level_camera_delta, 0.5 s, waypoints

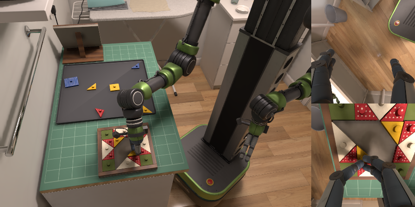R -42 824 515, 0 100 0, -28 0 96, 0, tips 0 -7 145, 12 7 147, -12 5 146. L 439 850 538, -12 90 -42, 55 41 73, 126, tips 0 75 145, 12 -74 147, -12 -74 147. Base. Camera 870, 3 73 68, 100 -5 0

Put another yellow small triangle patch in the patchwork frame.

R502504499500500500508t500493501i500505500m500508501 L500500500500500500500 B500500500
